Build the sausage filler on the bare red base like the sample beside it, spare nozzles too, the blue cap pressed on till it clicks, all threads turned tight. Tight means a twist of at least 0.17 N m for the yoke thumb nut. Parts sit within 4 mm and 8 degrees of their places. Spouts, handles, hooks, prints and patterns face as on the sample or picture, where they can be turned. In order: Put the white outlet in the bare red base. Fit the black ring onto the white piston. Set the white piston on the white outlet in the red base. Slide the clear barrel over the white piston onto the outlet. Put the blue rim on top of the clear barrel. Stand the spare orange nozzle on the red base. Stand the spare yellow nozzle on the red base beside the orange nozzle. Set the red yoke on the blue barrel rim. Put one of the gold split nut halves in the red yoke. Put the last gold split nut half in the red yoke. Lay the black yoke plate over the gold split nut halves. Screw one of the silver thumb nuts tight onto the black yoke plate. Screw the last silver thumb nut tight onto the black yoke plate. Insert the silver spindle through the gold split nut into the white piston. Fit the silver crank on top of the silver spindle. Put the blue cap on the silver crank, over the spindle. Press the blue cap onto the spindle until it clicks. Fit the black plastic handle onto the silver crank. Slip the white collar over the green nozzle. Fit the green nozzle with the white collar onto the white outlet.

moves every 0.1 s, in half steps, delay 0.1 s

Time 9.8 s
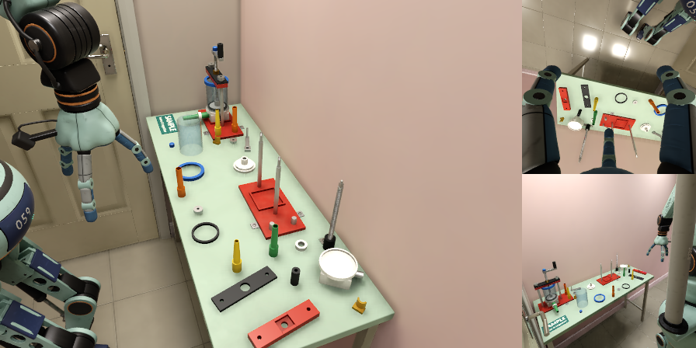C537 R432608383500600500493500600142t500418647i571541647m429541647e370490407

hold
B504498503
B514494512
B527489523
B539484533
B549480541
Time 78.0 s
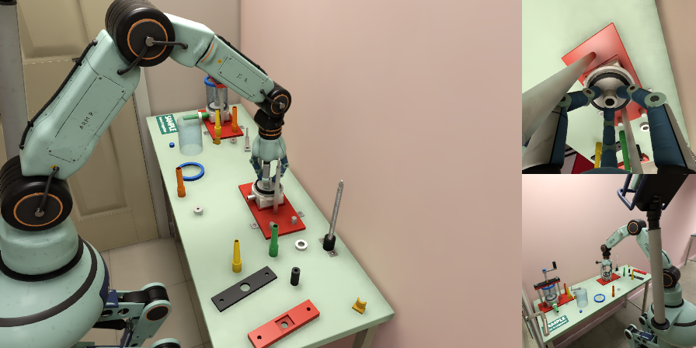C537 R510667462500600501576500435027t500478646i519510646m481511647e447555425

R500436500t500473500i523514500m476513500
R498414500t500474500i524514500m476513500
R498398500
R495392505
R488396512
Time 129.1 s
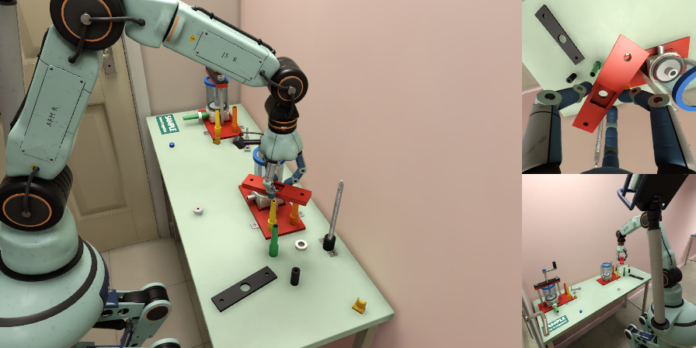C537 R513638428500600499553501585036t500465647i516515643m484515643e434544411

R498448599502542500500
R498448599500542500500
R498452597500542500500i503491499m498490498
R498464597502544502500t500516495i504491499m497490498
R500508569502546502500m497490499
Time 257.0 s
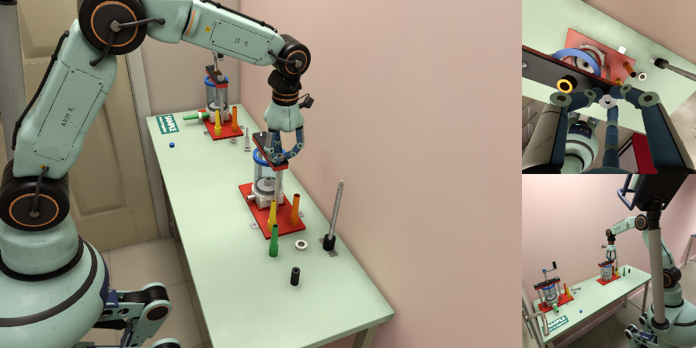C537 R516637447500600500524500403021t500481644i516501645m487516645e439547416

R498500500
hold
Rt500502500
hold
Ri498501500
hold
Ri497501499
R500494500
R500486500t500501499i497501499
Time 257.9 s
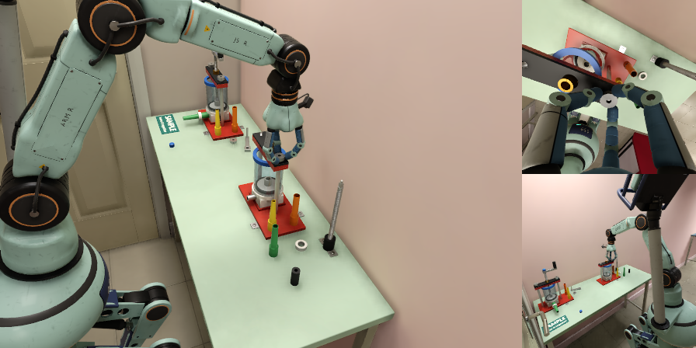C537 R516637447500600501523501403023t500481645i518503645m485516645e439547416

R495474503500486500500t500502499i497501499
R487462508500462500500
R466466525500446500500t500498501i504504501m498499501
R437480548500442500500t500496502i505505502m497498501
R418492563500438500500t500495502i505506502m496497501
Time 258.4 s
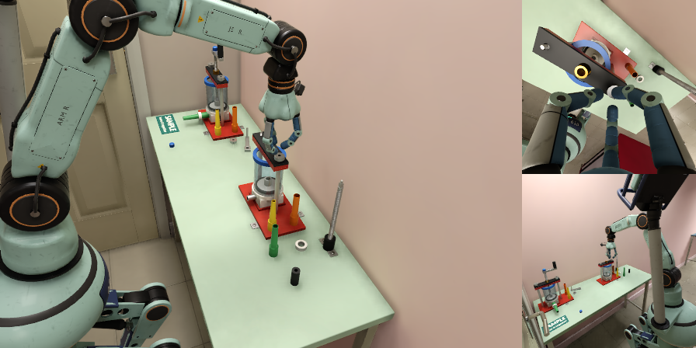C537 R511629451500600501551501414023t500481644i516506645m484515646e433544416

R414496566500434500500t500496502
R412500566500430502500i502503501m497498500
R414502566500428502500
R417506573500424502500t500499500i501502500
R422512578500420500500
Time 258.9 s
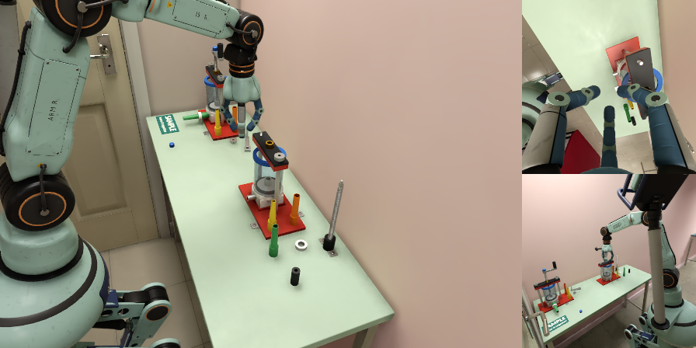C537 R487629469500600500593500462031t500476647i521511647m479512646e423540416

R436522580502420500500
R450532584502418502500
R467542586500418502500
R481554590500418502500
R495560590502420500500
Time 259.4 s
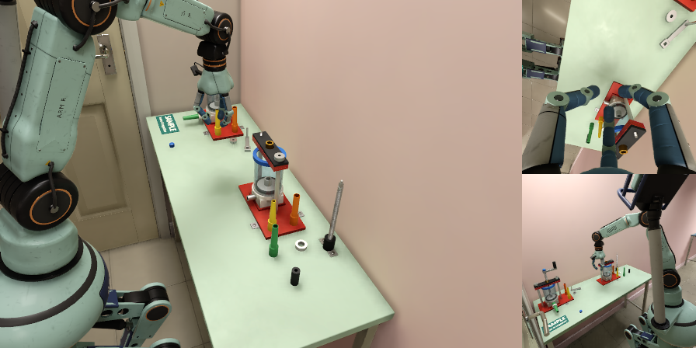C537 R473637491500600499593500537032t500476646i521512646m479512646e427545428

R510566588502422500500
R518566583502426500500
R521570582502428500500
R521568582502428498500
R523568582502428498500
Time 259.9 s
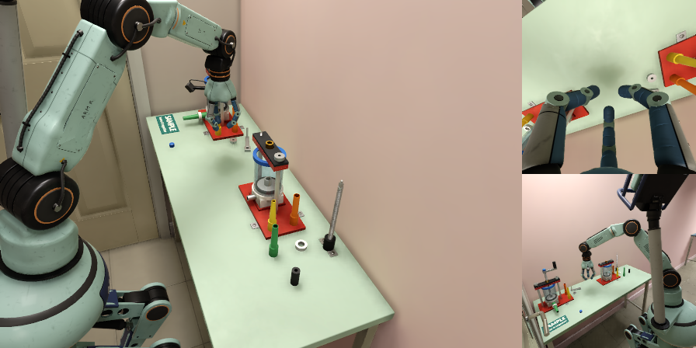C537 R476655515499600499546501589032t500476646i521512646m479512646e436561448

R525570582500428498500
R525570582500428498500
R521566578502432500500
R521562568502442500500
R515550549502458498500
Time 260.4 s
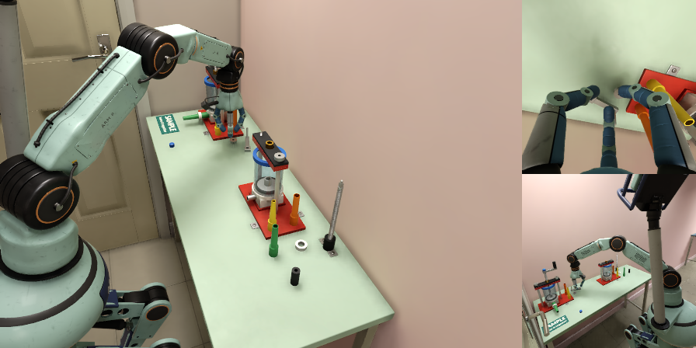C537 R482674537499600499482501598032t500476646i521512646m479512646e441586467

R508534525502478498500
R503516508
R502506500
R502502498500500500500
hold
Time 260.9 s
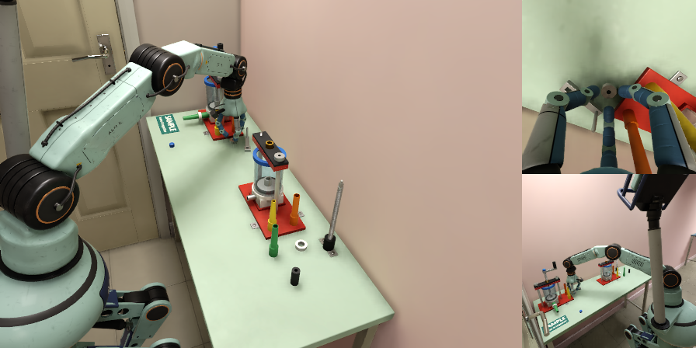C537 R483680542500600500467500594032t500476646i521512646m479512646e442592469

R500500500
R500502500
R498508500
R498516500
R498520500502498500500
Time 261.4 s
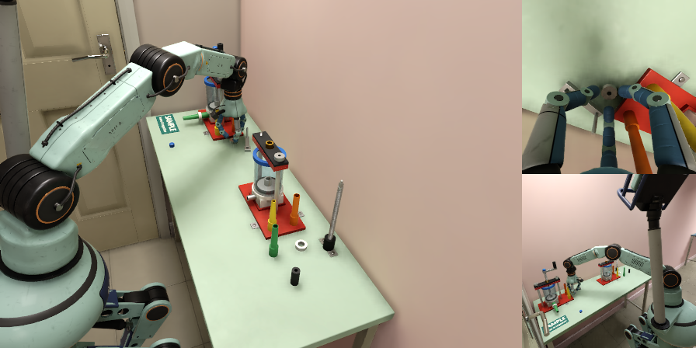C537 R483682542500600500467500594032t500476646i521512646m479512646e442593470

R500520500
R500514500500500500500
R500508500
hold
Rt500501500
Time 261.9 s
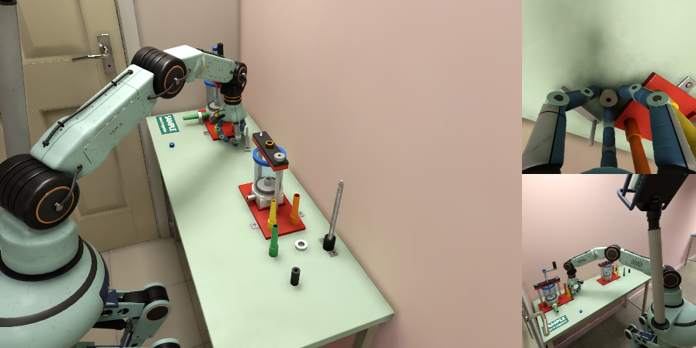C537 R483685542500600500466500594032t500476646i521512646m479512646e442594470

Rt500508500i494496500m506496500
Rt500503499i496497499m504498499
Rt500504500i496498500m504498500
Rt500500501m500501500
Rt500504499i495498498m505498498
Rt500508496i490494495m510494495
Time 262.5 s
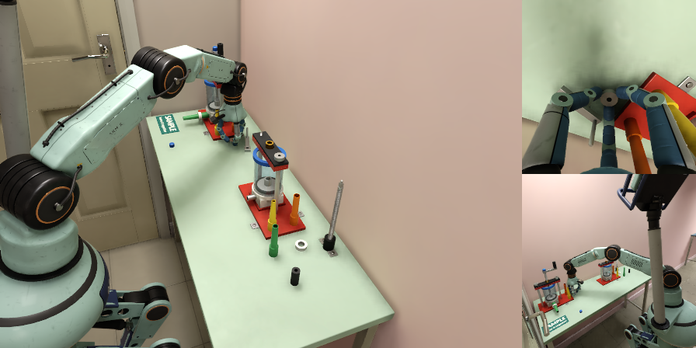C537 R483685542500600500466500594024t500481647i517510646m482510646e442594470

Rt500511495i487492493m514492493
hold
Rt500509496m512493494
hold
hold
R500494500
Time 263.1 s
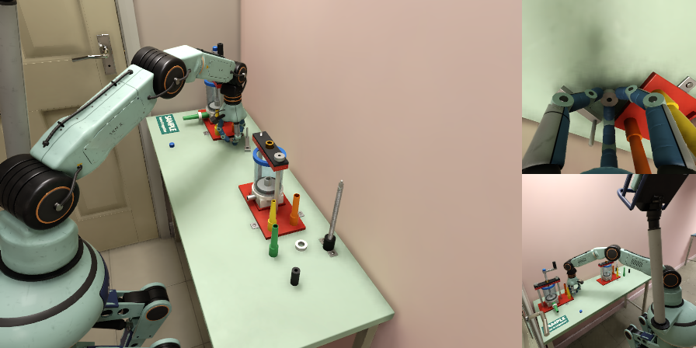C537 R483685542500600500466500594021t500482646i516509646m484509646e442594470

R500484500500498500500
R500468498500488500500
R503454490500476500500
R511442465500464500500
R521434438500456500500
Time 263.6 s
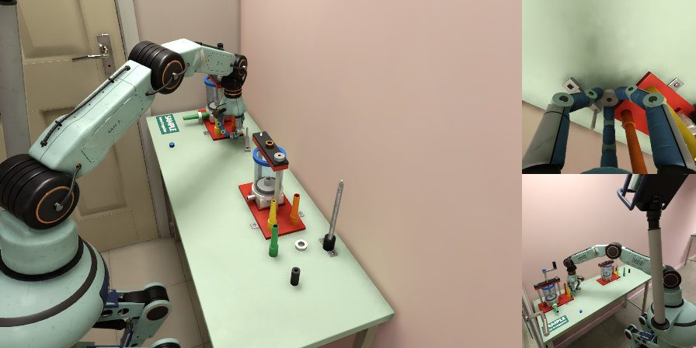C537 R484676538500600500452500587021t500482646i516509646m484509646e442587467

R527430421500452500500
R528430417498452500500
R528432417498452500500
R528434415498450500500
R528434415498448500500
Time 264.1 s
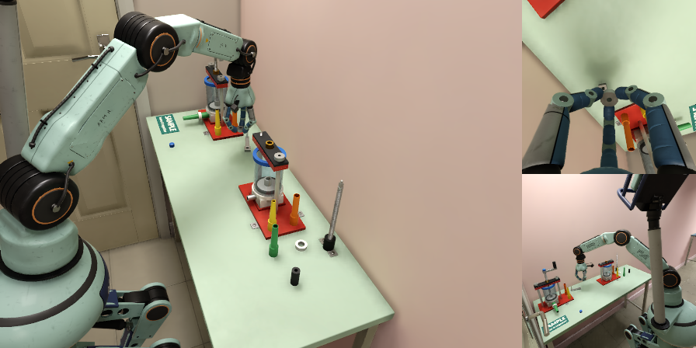C537 R492657516500600500418500557021t500482646i516509646m484509646e442567450

R528434417498446500500
R528432415498446500500
R528434415498448500500
R528434417498448500500
R528434417498450500500
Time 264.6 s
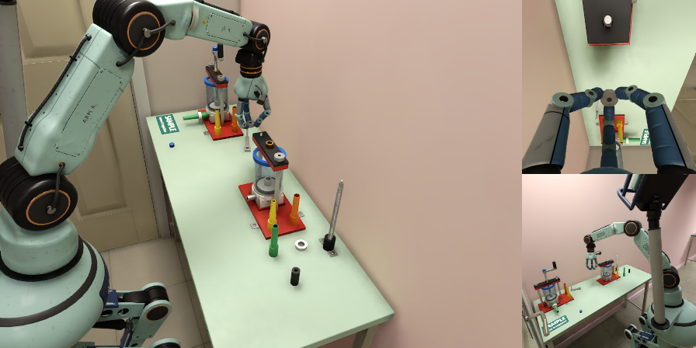C537 R499639494500600500401500511021t500482646i516509646m484509646e439554434

R528438417498452500500
R525448421498454500500
R518478444498456500500
R510508471498460500500
R503522490498476500500
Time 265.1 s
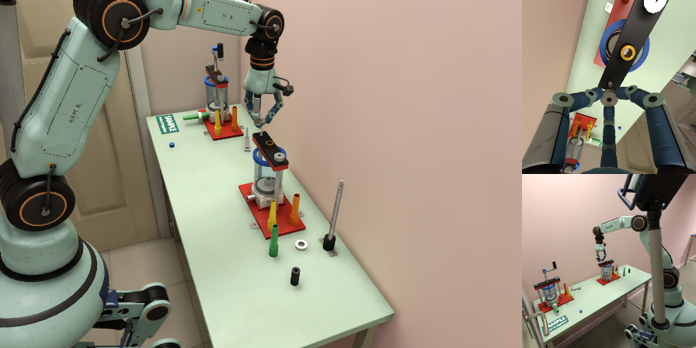C537 R505630477501600500405501470021t500482646i516509646m484509646e437549425

R502518498
hold
R500502500
hold
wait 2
R500502500502500500500
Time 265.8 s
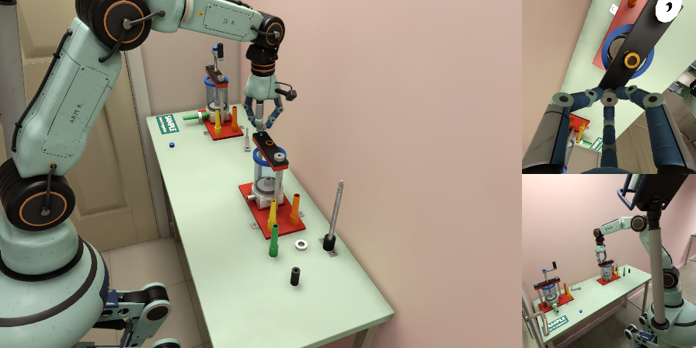C537 R505633476501600499406501467021t500482646i516509646m484509646e437549426

hold
R500504500
R500506502
R500508502
R500508500
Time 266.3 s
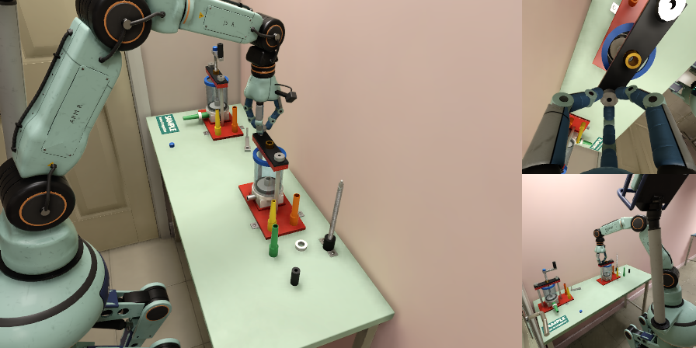C537 R505634477501600500406501467021t500482646i516509646m484509646e437549426

R500508500
R500508500
R500508500
R500506500
R500504500
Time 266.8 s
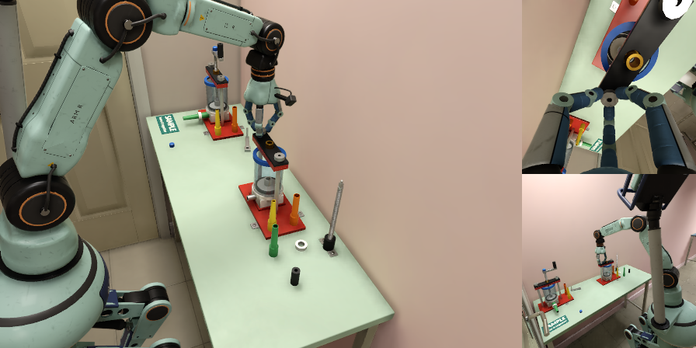C537 R505636476501600500406501467020t500482646i516509646m484509645e438549426

R500500500
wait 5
R502500500500508502500
R502498498500522502500
R500498498500556502500
R500498498500590500500
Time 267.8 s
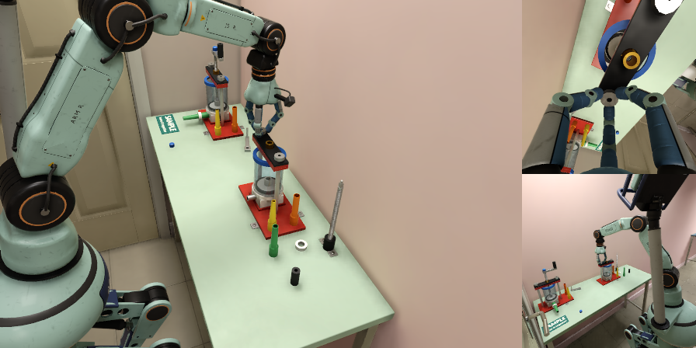C537 R505636476499600500401499487020t500482646i516509646m484509646e438550426

R500500500500604500500
R500500500500608500500
R500498500500610500500
R500498500500610500500i487494494
R500500500500608500500
